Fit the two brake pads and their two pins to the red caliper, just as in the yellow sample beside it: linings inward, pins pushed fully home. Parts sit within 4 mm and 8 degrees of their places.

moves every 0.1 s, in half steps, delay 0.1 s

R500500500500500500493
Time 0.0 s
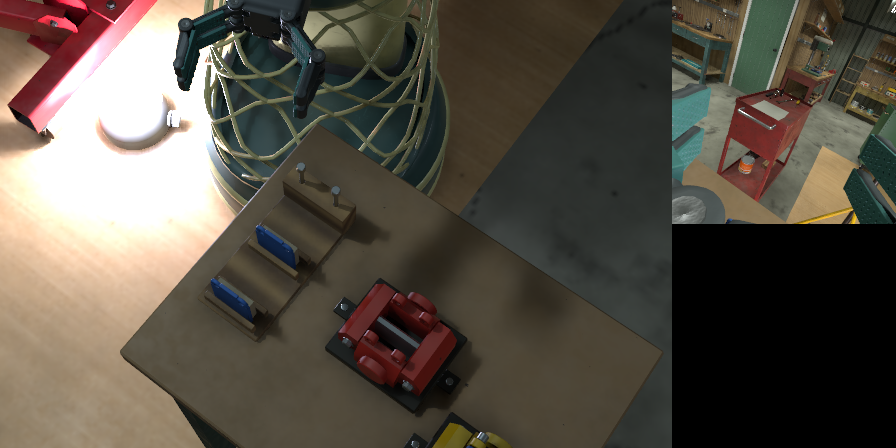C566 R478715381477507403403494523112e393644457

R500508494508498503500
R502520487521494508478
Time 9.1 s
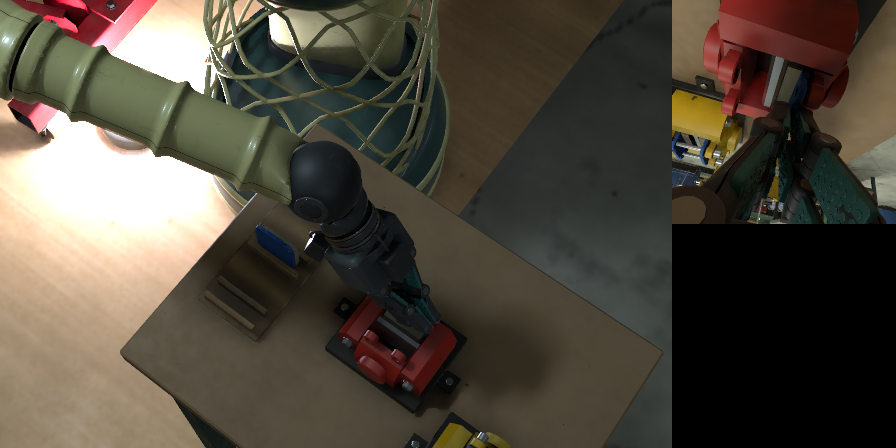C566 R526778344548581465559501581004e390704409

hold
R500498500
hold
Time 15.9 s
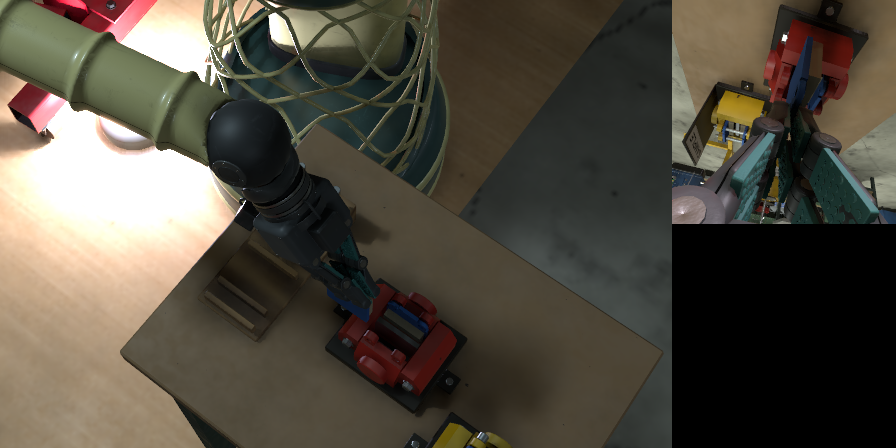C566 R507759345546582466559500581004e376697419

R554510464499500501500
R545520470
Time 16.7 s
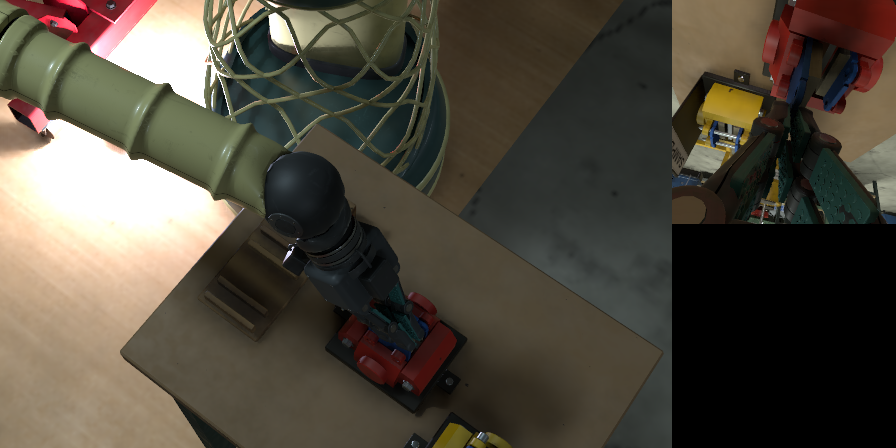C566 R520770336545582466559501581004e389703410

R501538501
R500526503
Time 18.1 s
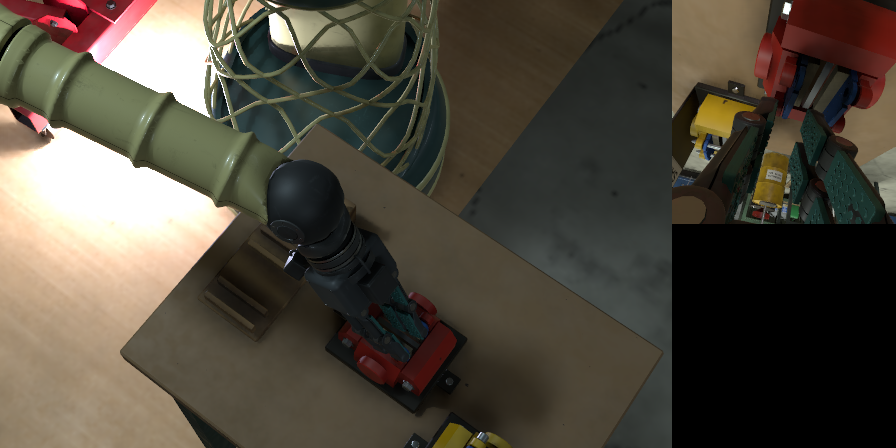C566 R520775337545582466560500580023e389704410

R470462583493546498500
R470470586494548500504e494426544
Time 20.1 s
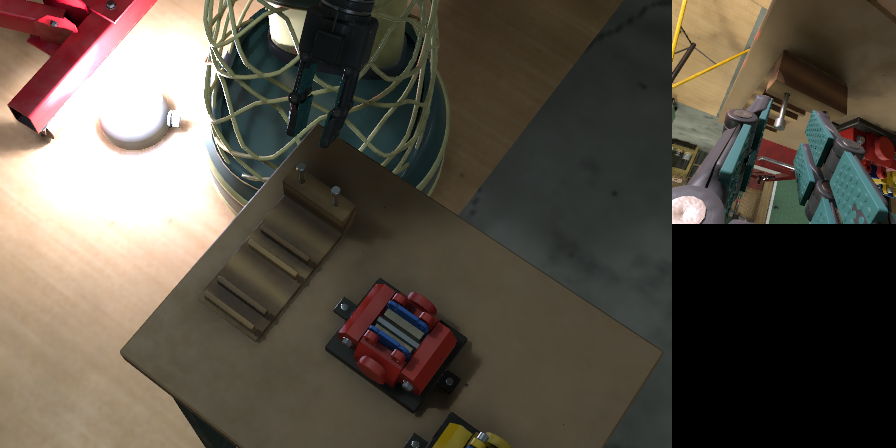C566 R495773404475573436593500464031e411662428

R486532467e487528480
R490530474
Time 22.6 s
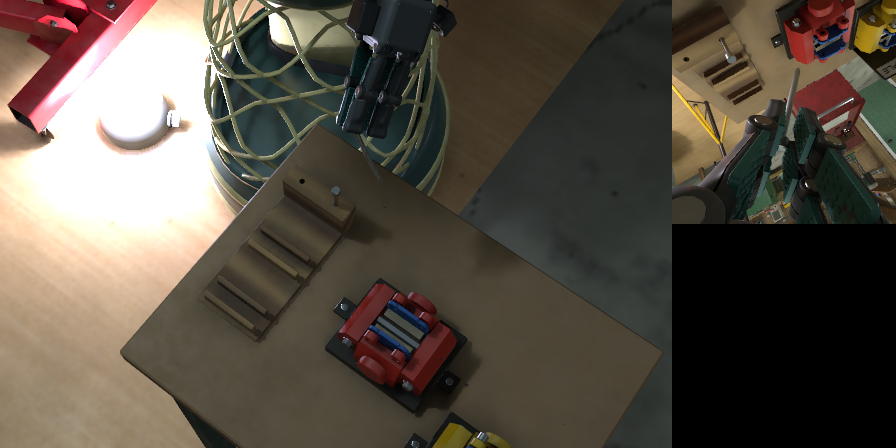C566 R511744391471567431527437427010e418655433

R542488478474552453500
R542498478474552453500e552512486
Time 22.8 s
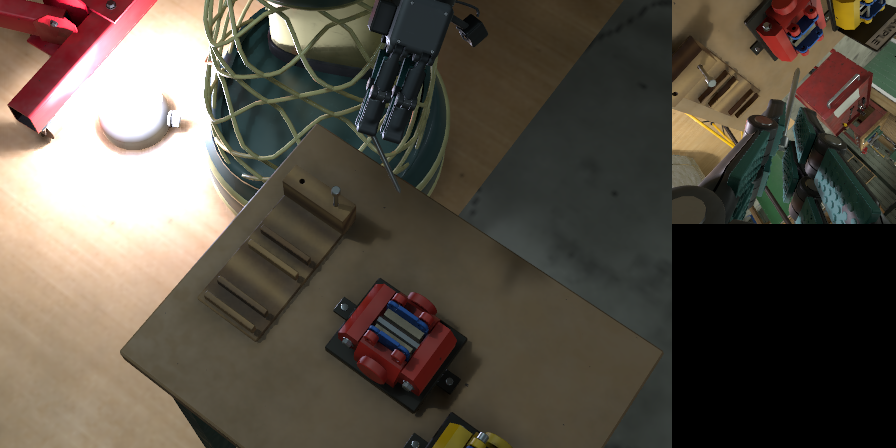C566 R515742389469566431507429429010e424655433

R544506477473552455500e553518481
R542516475473552455500
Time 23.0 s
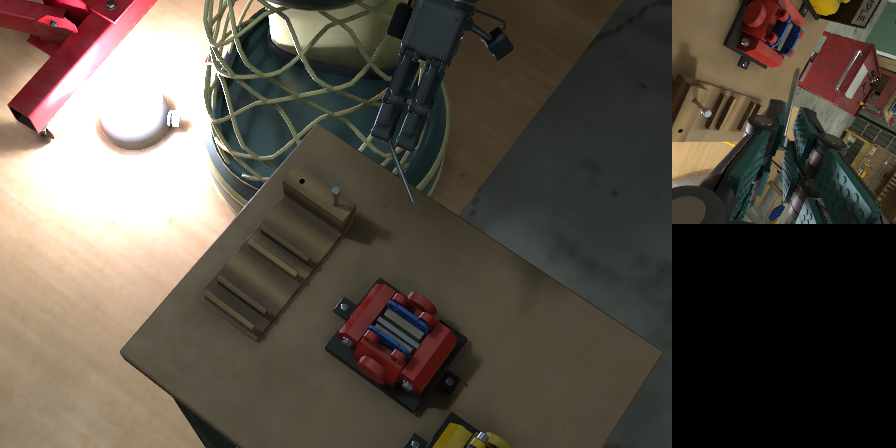C566 R521742386466564431474424441010e429656431

R541524474473552452500
R541532474473552452500
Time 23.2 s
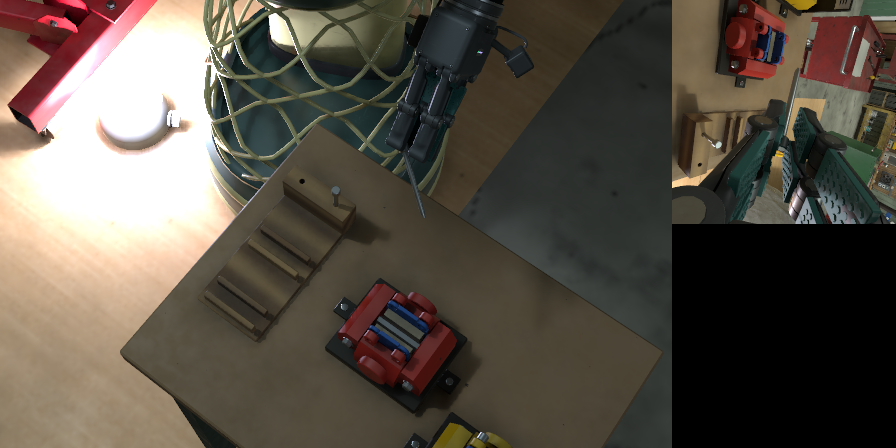C566 R525744383463564432450425457010e436658429

R540540472474552453500
R540550472474552453500
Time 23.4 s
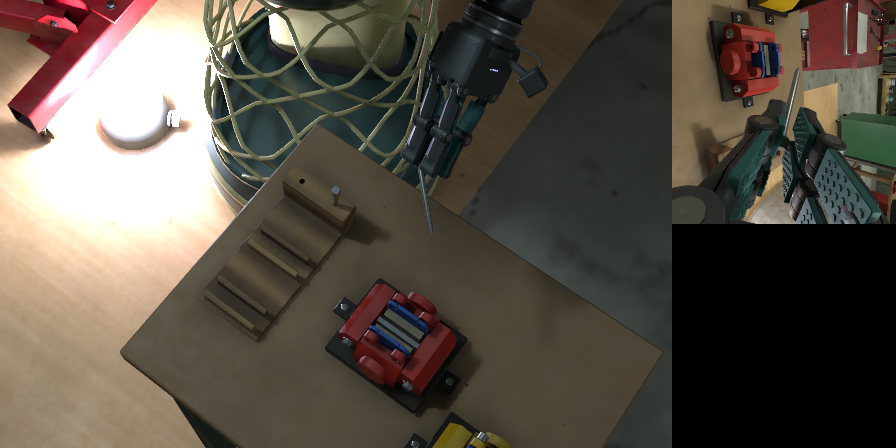C566 R530748380461564433430433476010e442661426

R537560472474552453500
R535570471471552453500
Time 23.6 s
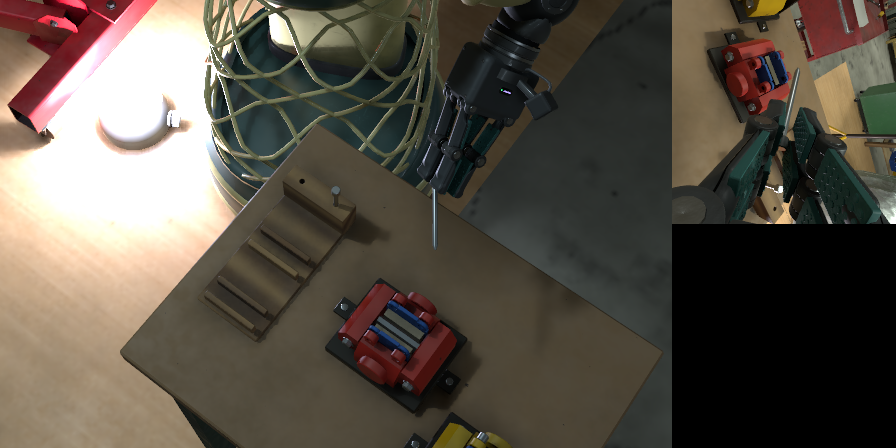C566 R534754377459564435417445498010e448665423

R536576468471550453500
R536580468474550453500
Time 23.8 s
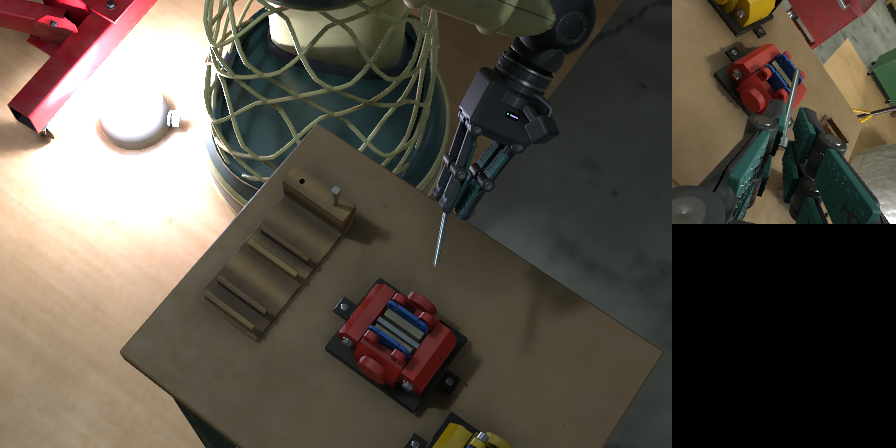C566 R538762373457565437410461521010e454671420

R533580470475548455500
R527566476481540464500
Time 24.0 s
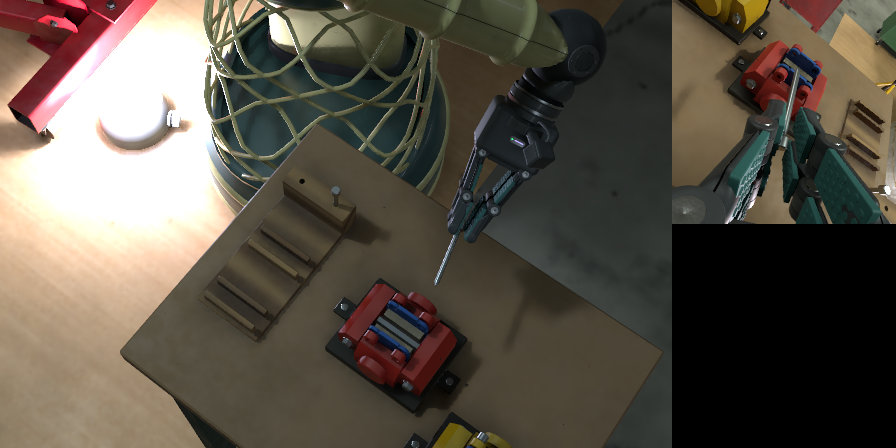C566 R542771369456566439411480542010e459677416

R521546484487528474500
R510526491491516484500e502534482
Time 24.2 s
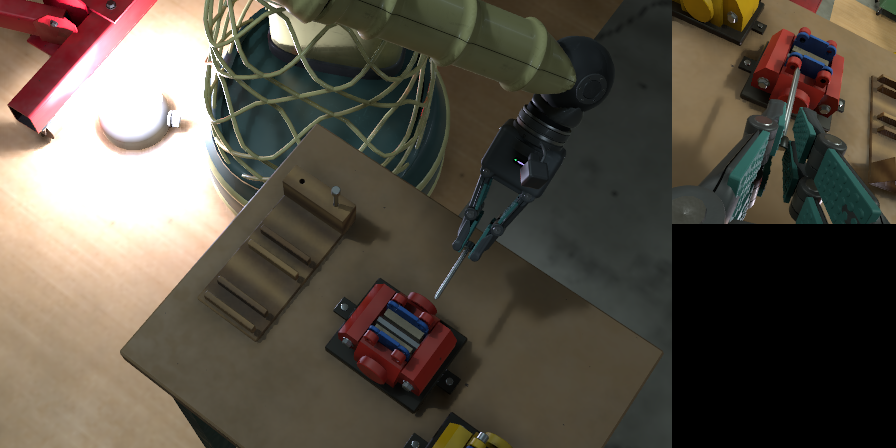C566 R545778367456568441417493555010e463684414

R504512496495506491500e491530481
R501506499e492518488
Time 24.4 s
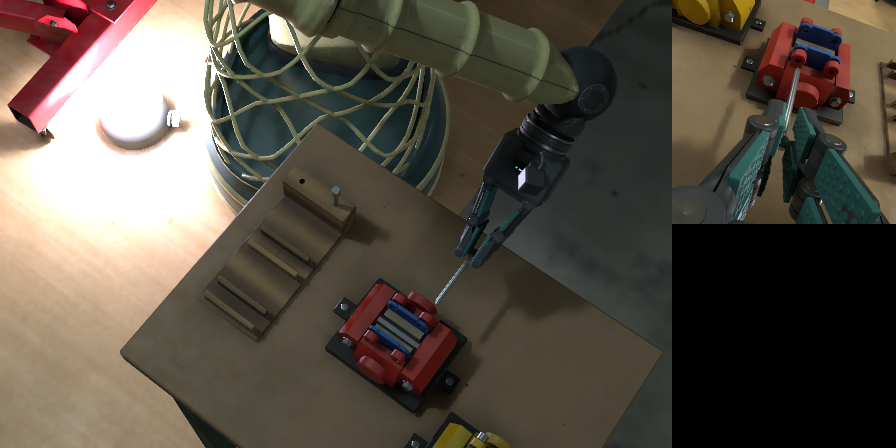C566 R546780366456568441419498558010e464687412

hold
hold
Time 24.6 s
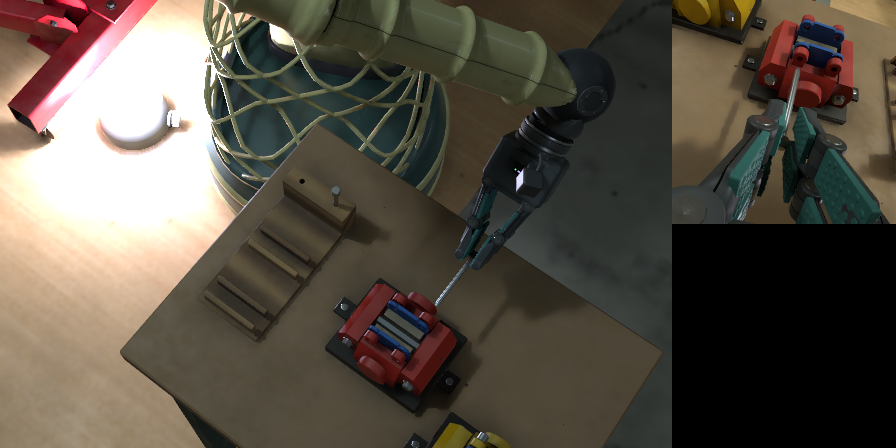C566 R546781366457569441419500559010e463690410

hold
R489500491
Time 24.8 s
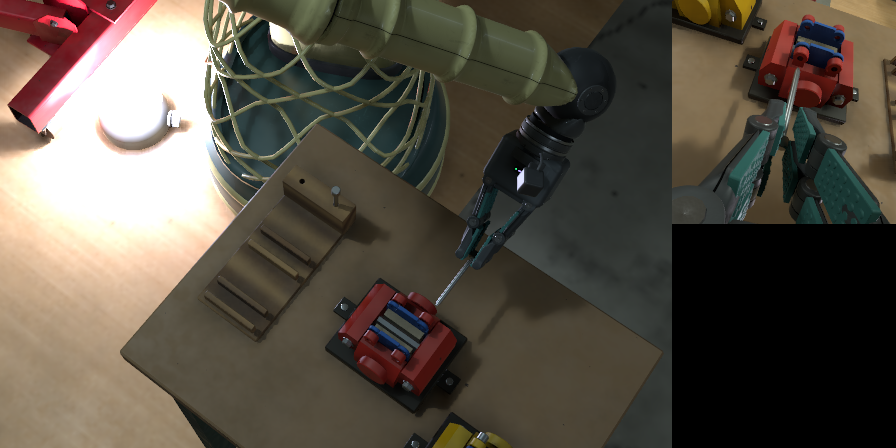C566 R546781366457568441419500559010e463690410

R483502481500498503500
R481502476
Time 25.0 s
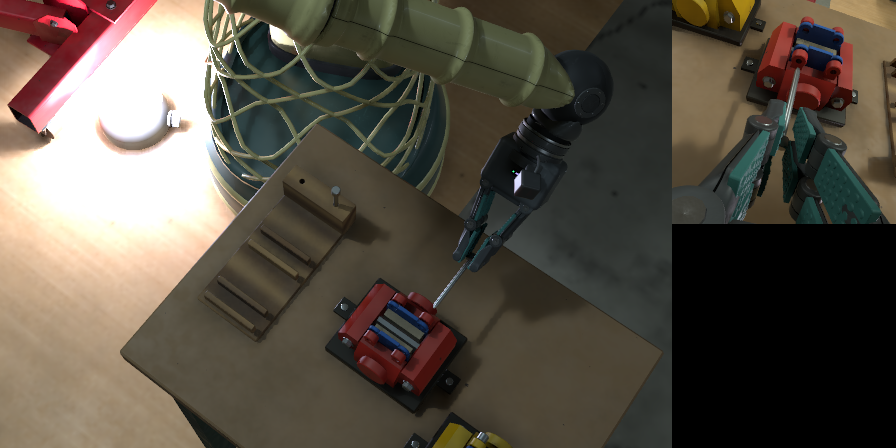C566 R545781364457568441419500559010e462690410

R483500475
R477498469
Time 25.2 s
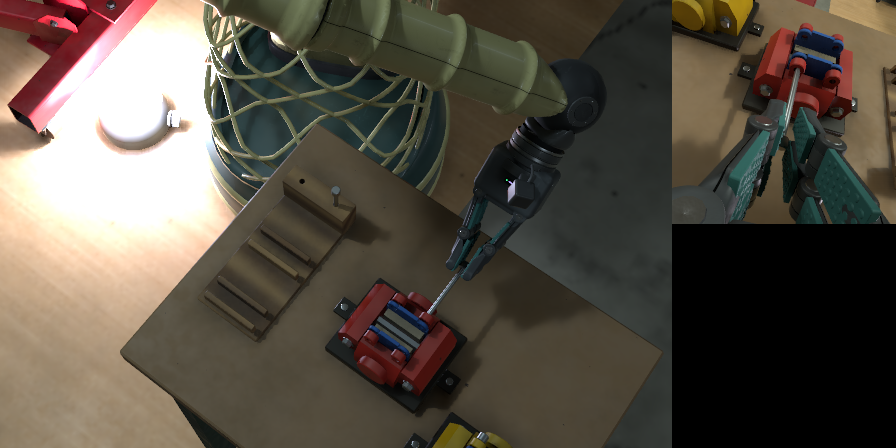C566 R543781362457568441419499558010e461690410

R471498462
R467498457
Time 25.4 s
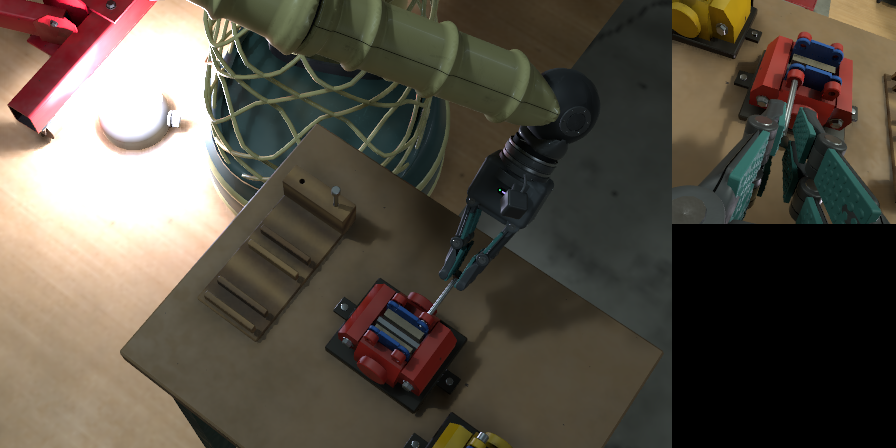C566 R540781358457568441419499558010e459690409

R470498457
R474498462
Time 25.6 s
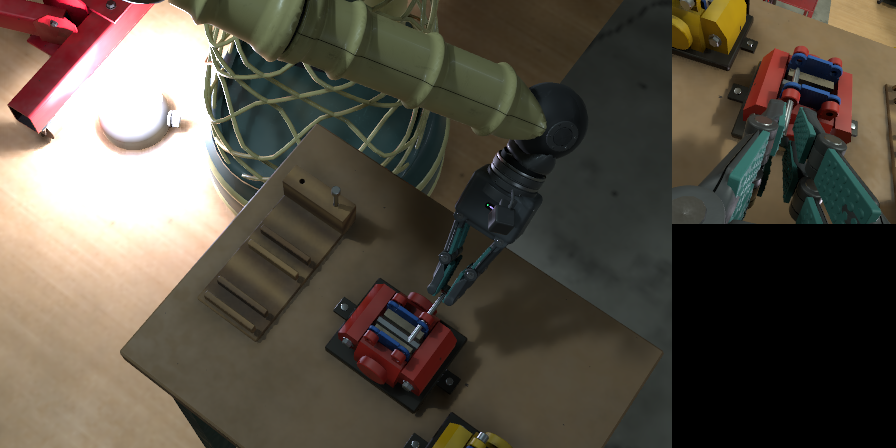C566 R536781353457568441418499558010e455690408

R477500469
R484500479
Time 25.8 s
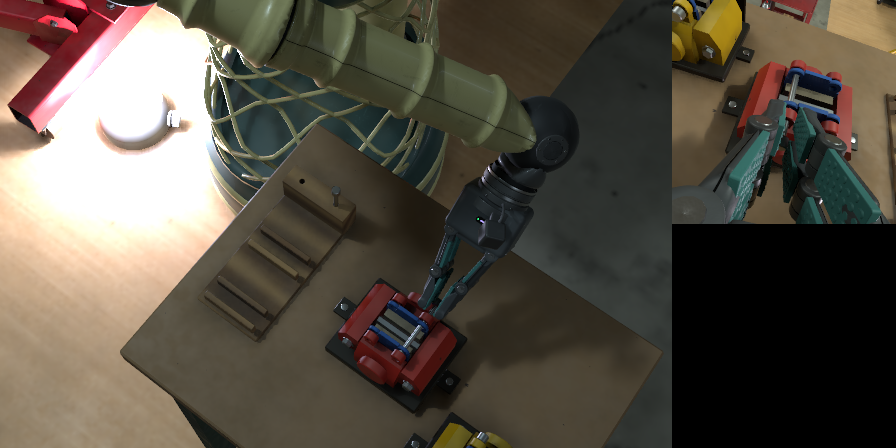C566 R534781350457568441419499558010e453691408

R489498488
hold
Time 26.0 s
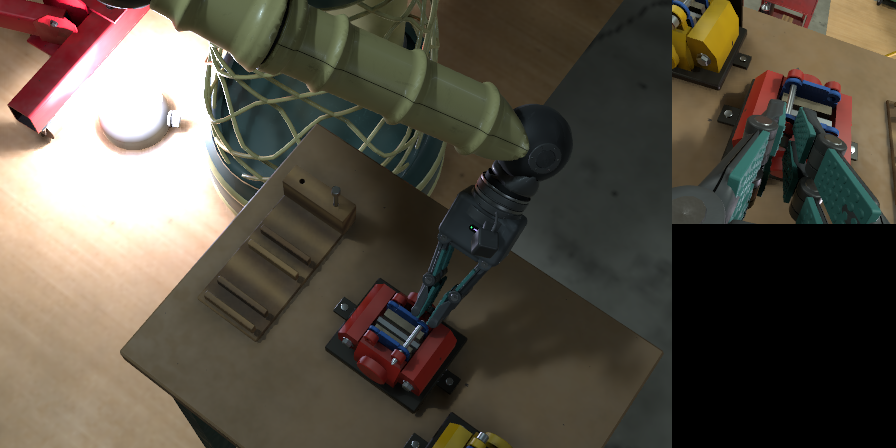C566 R532781347457568441419499558010e451691407

hold
R500500500500500500500
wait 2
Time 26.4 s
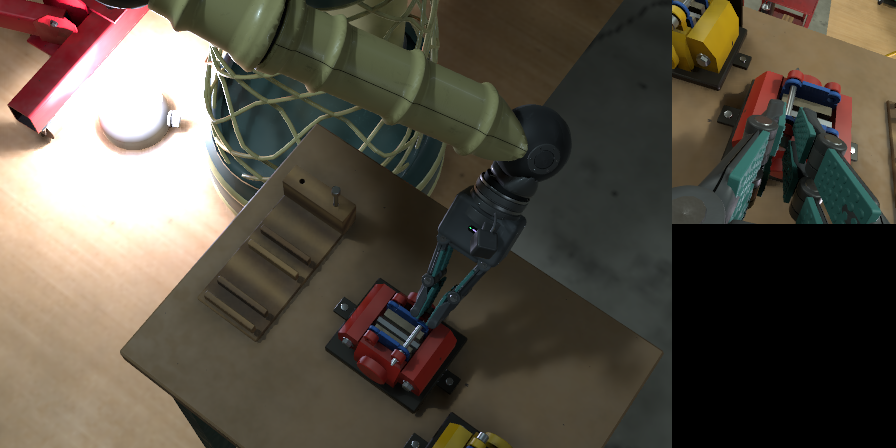C566 R532781347457568441419499558010e451691407

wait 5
R500500500500500500512
hold
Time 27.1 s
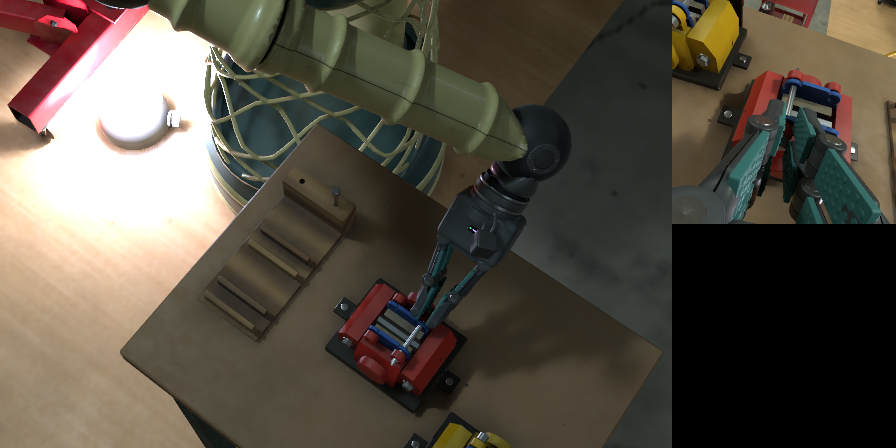C566 R532781347457568441419499558010e451691407

hold
hold
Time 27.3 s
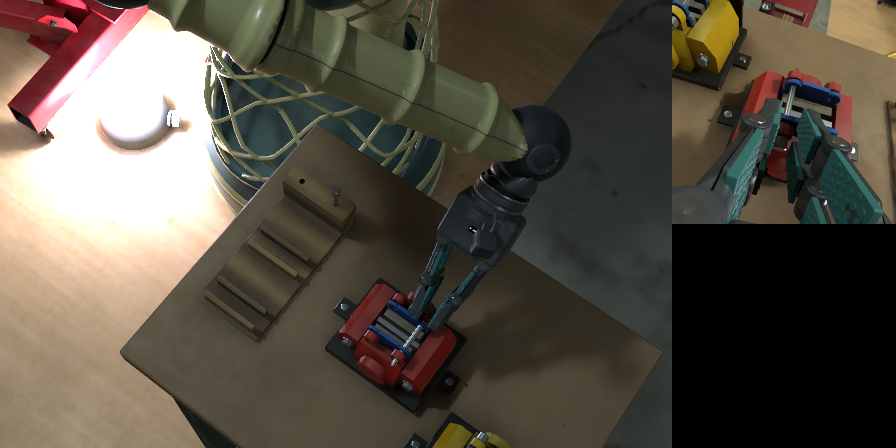C566 R532781347457568441419499558023e451691407

hold
R505490509
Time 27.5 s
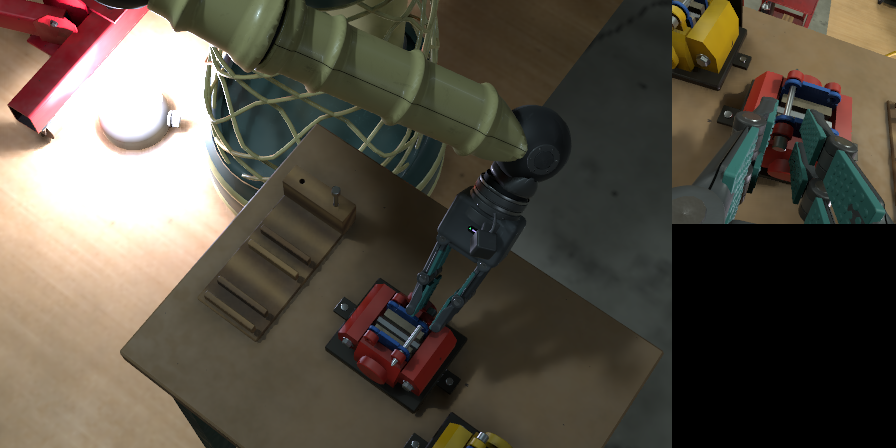C566 R532781347457568441419499558023e451691407

R514476522
R511472533508484512503
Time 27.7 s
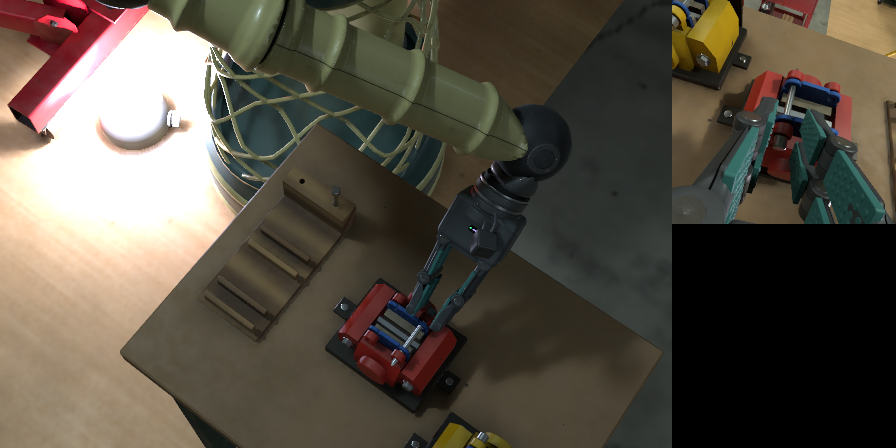C566 R532780348457568441419499558023e451690408

R498478540519462526504
R484482539525448537500
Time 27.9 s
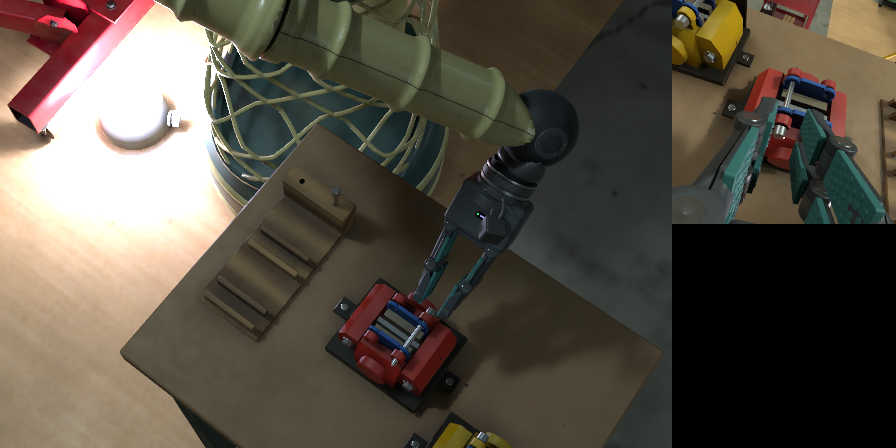C566 R534777351458568440416495554023e451688409

R478488539529444541503
R477490537530442543500
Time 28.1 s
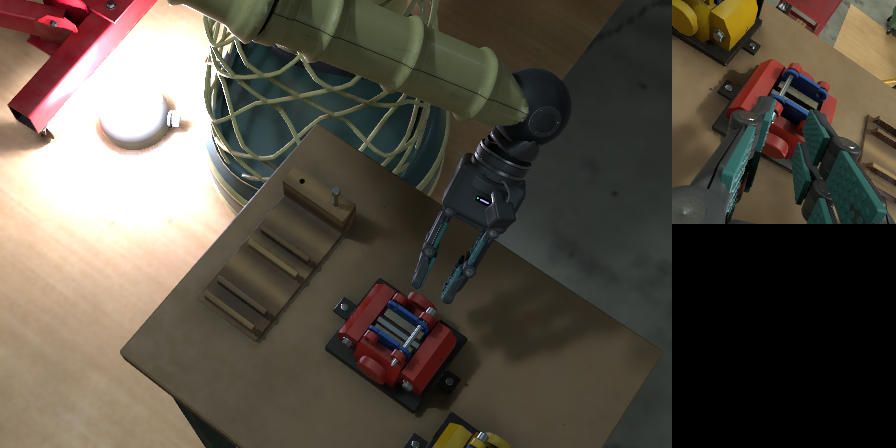C566 R532775356460568439409479535027e449684411

R478492536532442541503
R476490536532444541500
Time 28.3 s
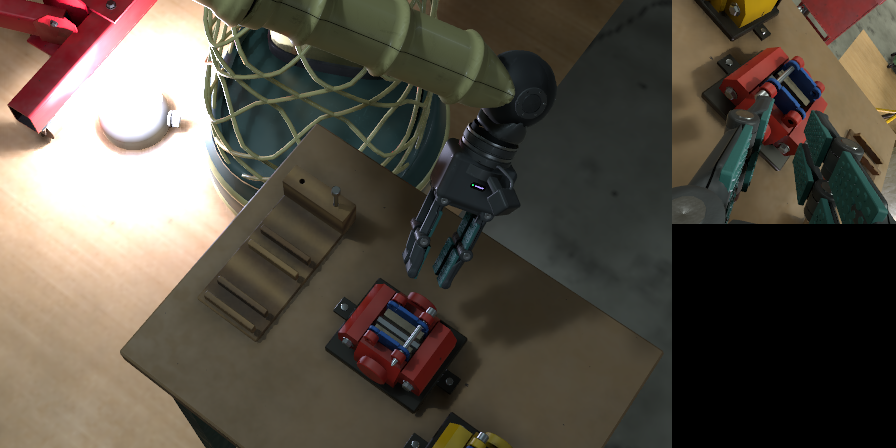C566 R530774359462569438408465518030e445680412

R477492537531444540500
R478492536531442540500
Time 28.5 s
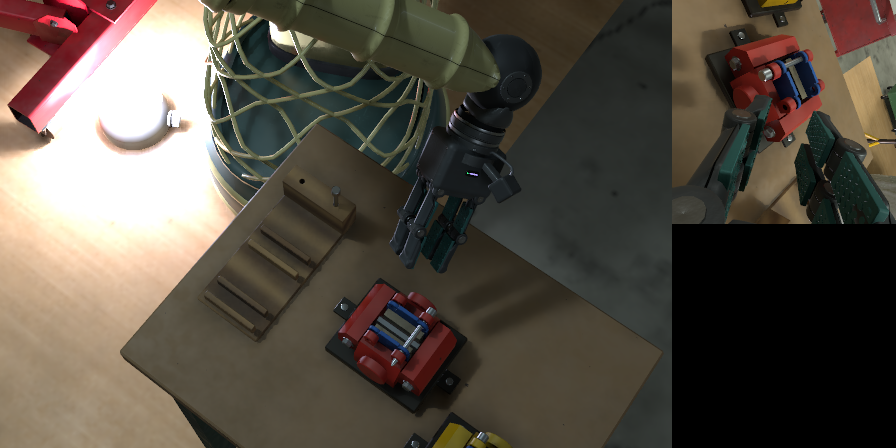C566 R528773363465570438413451492033e441677414

R478494536529442541500
R477496537530442543500
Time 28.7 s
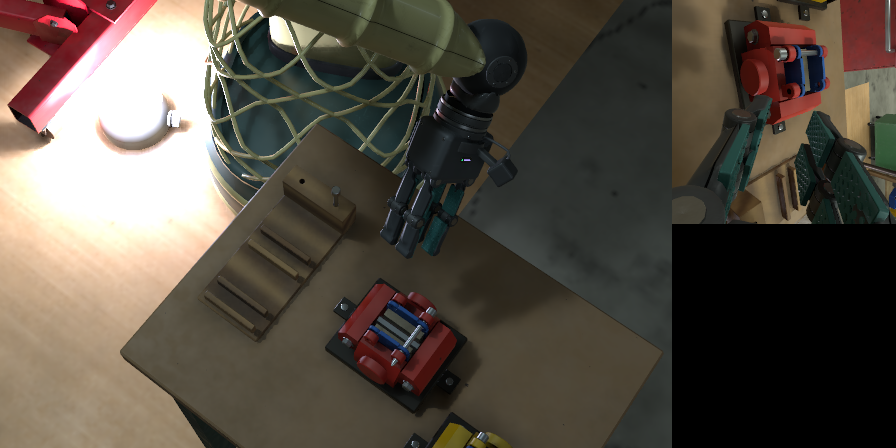C566 R525772368469573439431439463033e437675416

R478496539532442541500
R477496537532442541500
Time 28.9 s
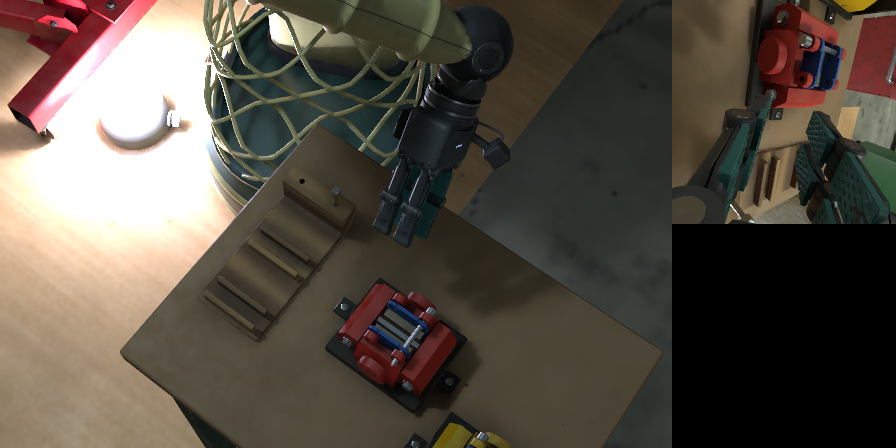C566 R522772372470575440452434442033e434673417

R477498537530442543500
R478500536529444541500e474496504
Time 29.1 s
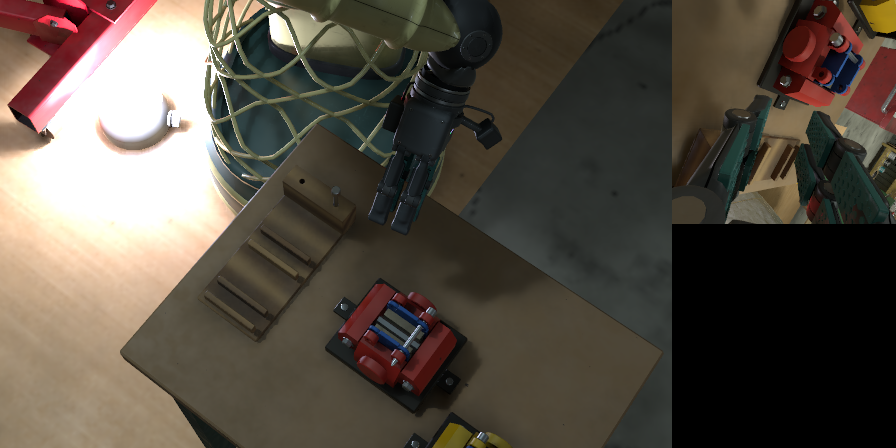C566 R520772376472577443477437426033e431671418

R480500537532444541500
R478500536532444541500
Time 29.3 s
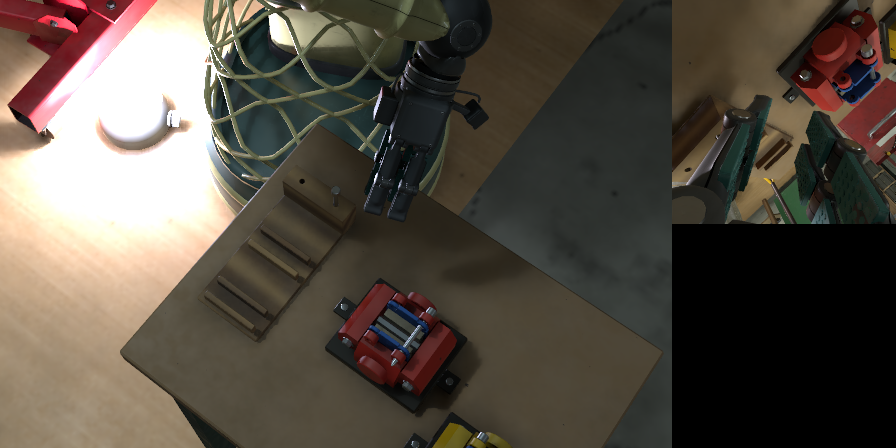C566 R517771381472579445504444417033e428670419

R477500537529442541500
R477502537529442541500
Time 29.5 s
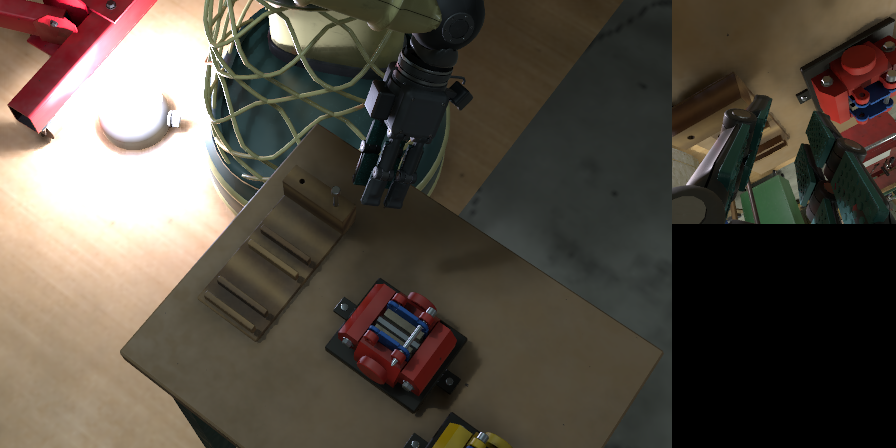C566 R515771385471581448531457415033e425669420

R477502537529444541500
R482502530527452535500
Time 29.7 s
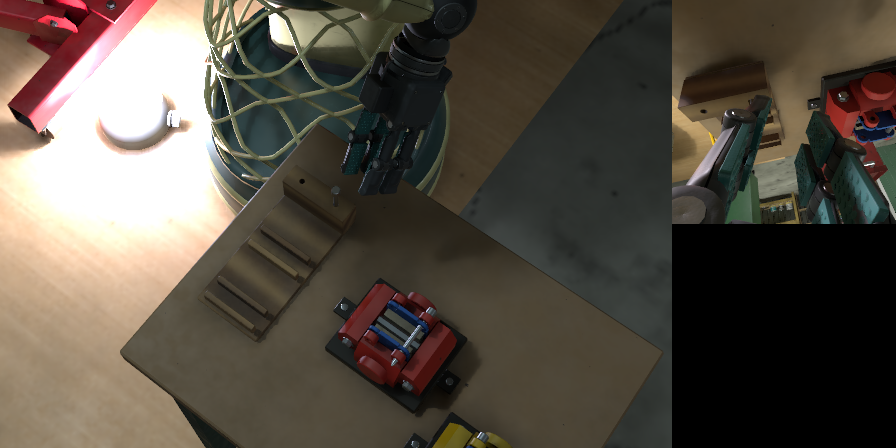C566 R512772389470581450555472421033e424669421

R486500523521464527500
R489500515513476518500
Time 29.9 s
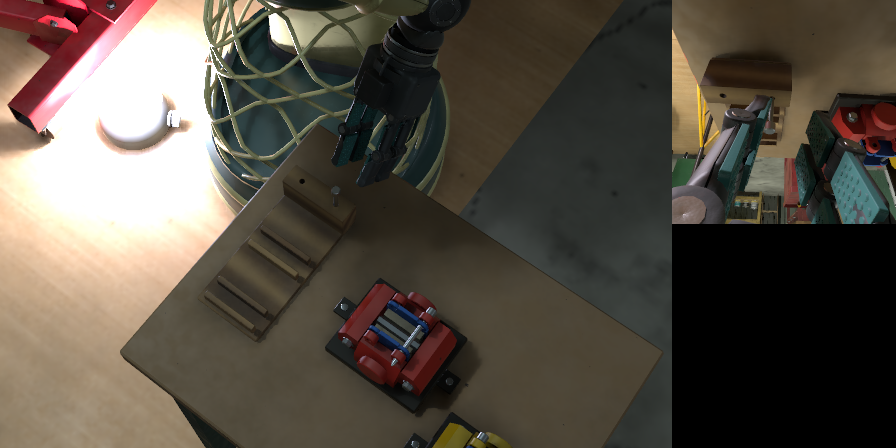C566 R510772392468582453572489432033e423668421

R494500508507488510500
hold
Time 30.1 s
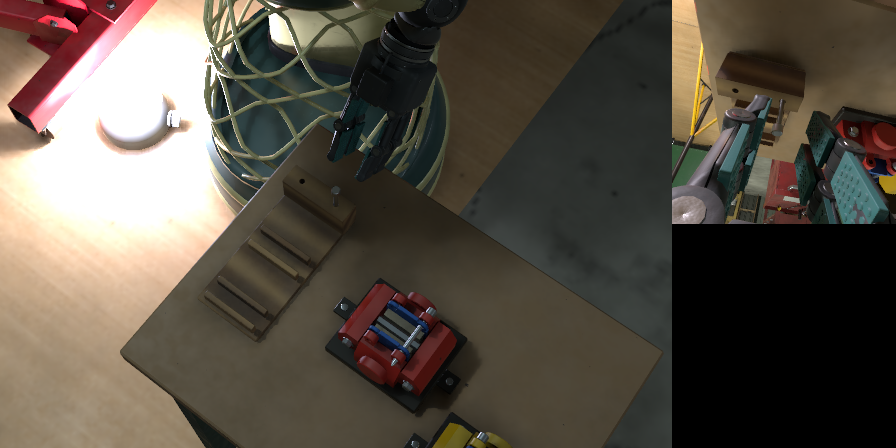C566 R509772394467582454579498439033e422668421

R501500501501498501500
hold
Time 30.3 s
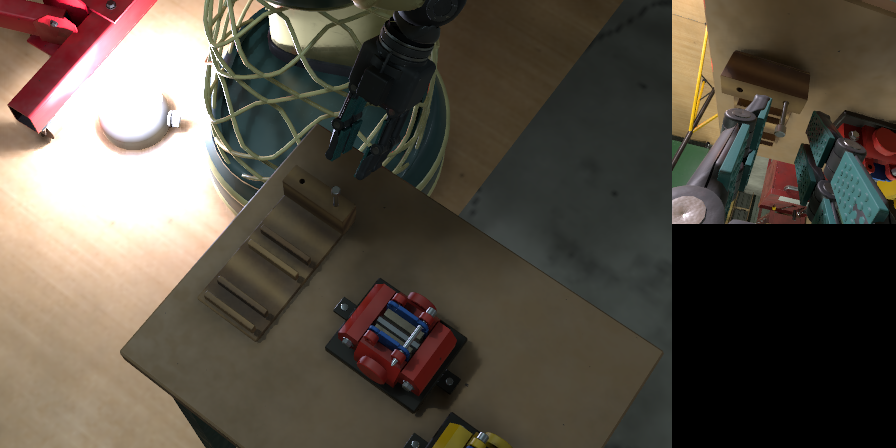C566 R509772395466582454580500440033e422668421

hold
R491514487500502500493
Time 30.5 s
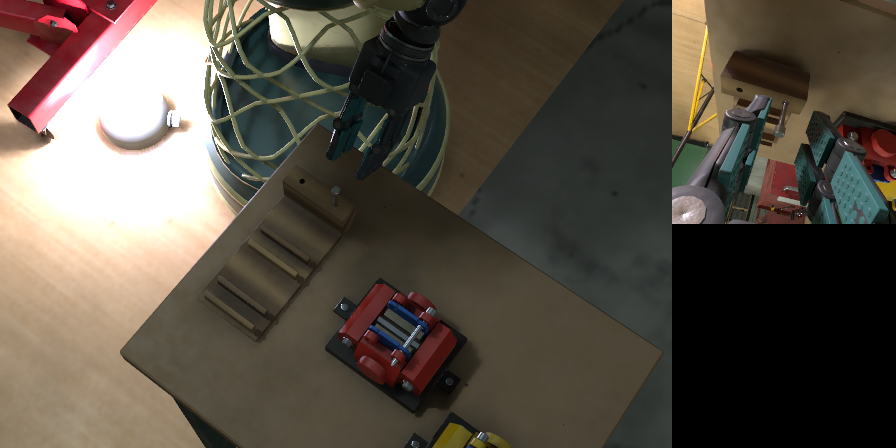C566 R509772395466582454581500441033e422668421

R481526474501502499490
R479530471
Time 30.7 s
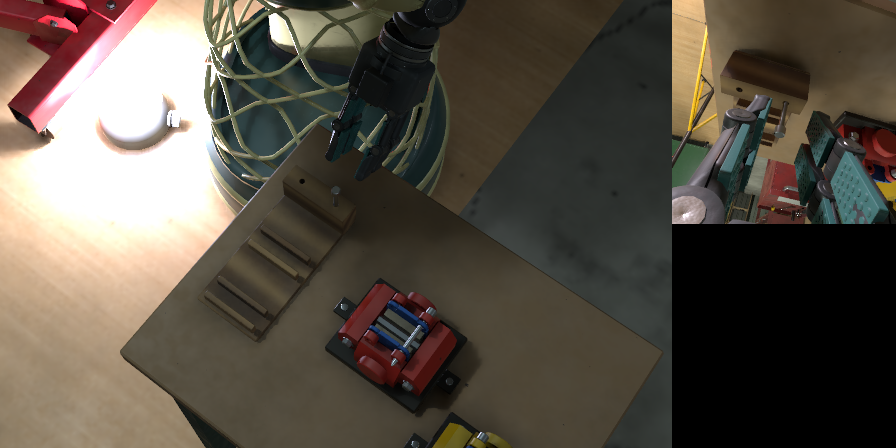C566 R508773394466582454581500441028e422669421

R484528477
R491520487e492518488
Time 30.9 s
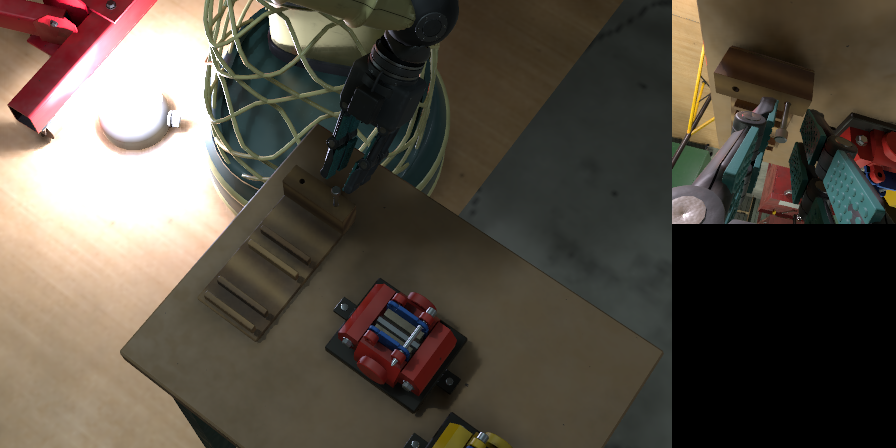C566 R505777390466583455580500440023e420671419

R496508496
R499502499
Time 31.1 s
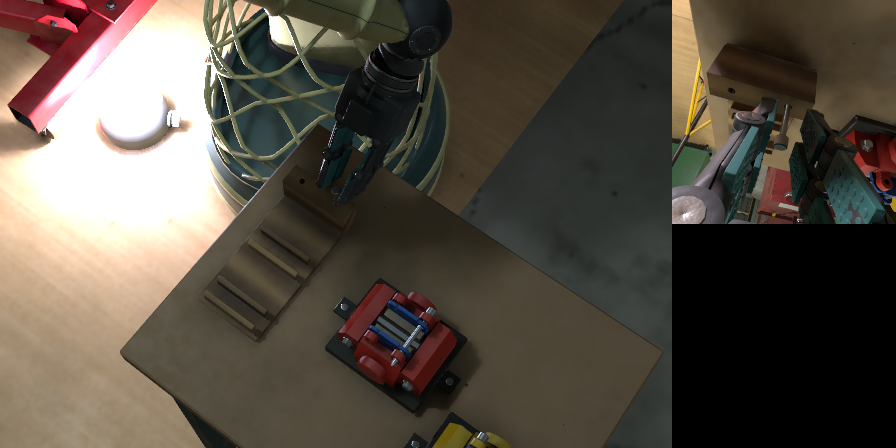C566 R504779389466583455580500440023e419673418

hold
R500500500500500500477
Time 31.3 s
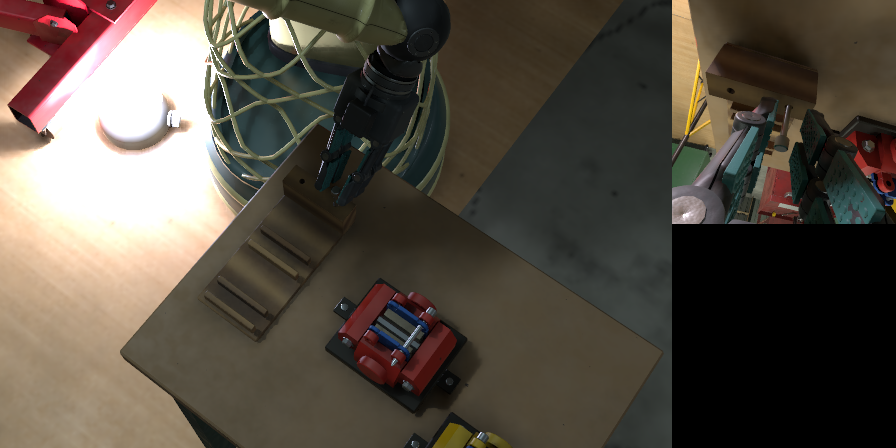C566 R504779388466583455580500440023e419673418

hold
R500500500
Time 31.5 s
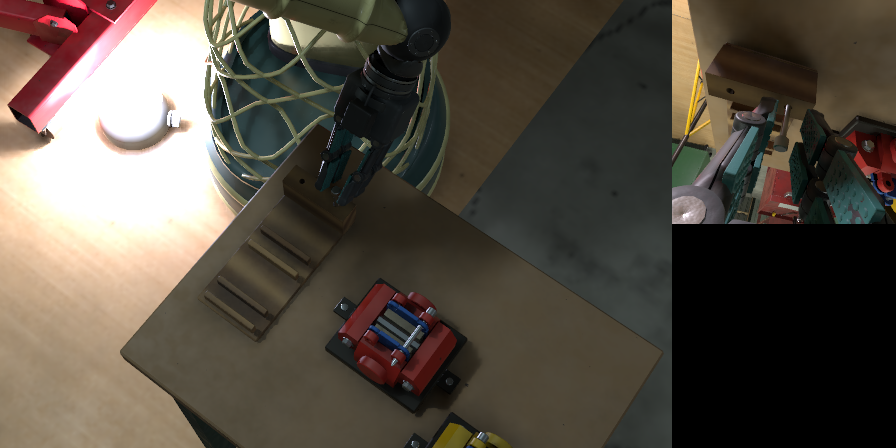C566 R504779388466583455580500440023e419673418

hold
hold
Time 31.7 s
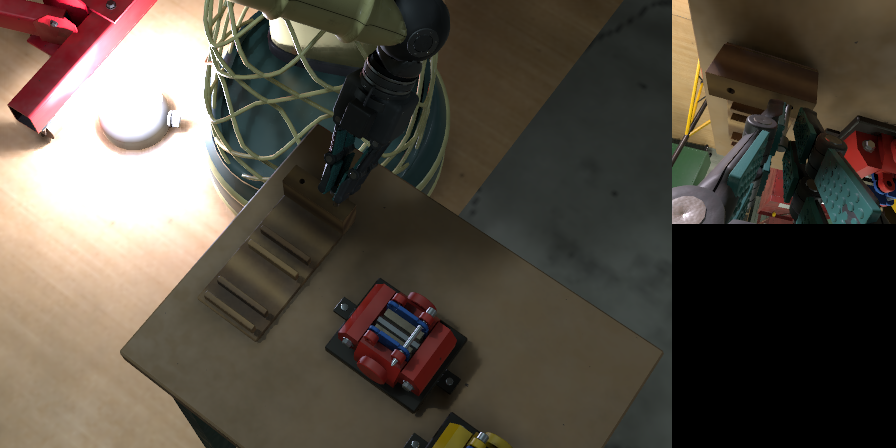C566 R504779388467583455580500440011e419673418

hold
R500478500
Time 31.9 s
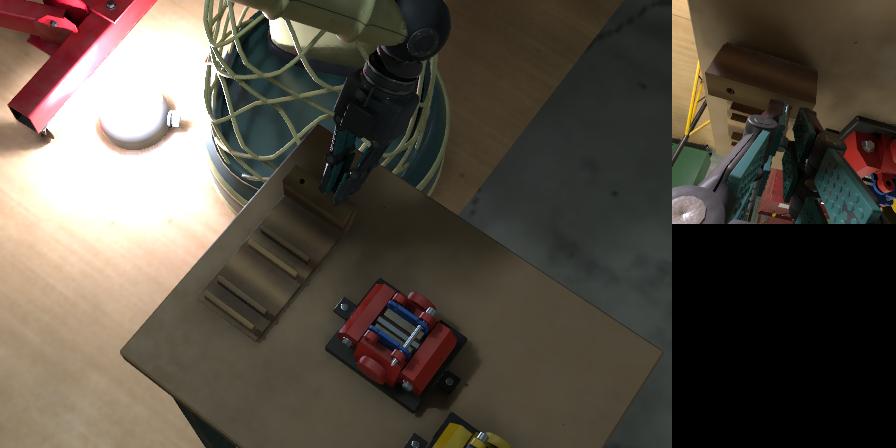C566 R504779388466583455580500440010e419673418

R500452500
R501430501499502499500
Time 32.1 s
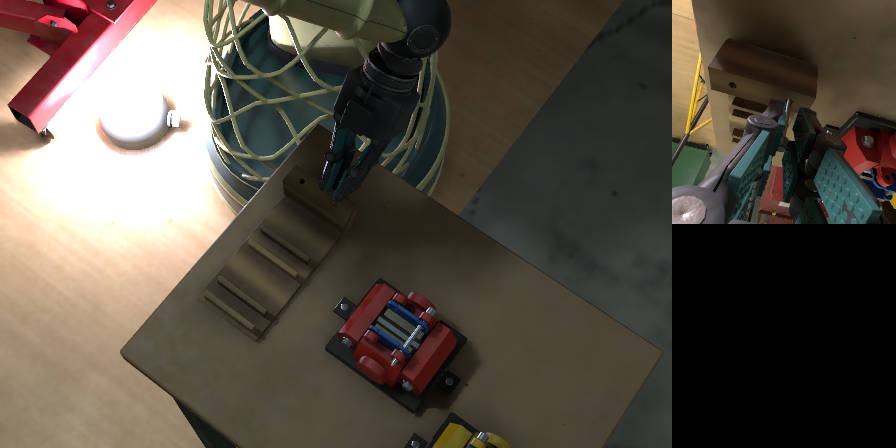C566 R504778388466583455580500440010e418672419

R506426500495508494500
R520454498484526479500
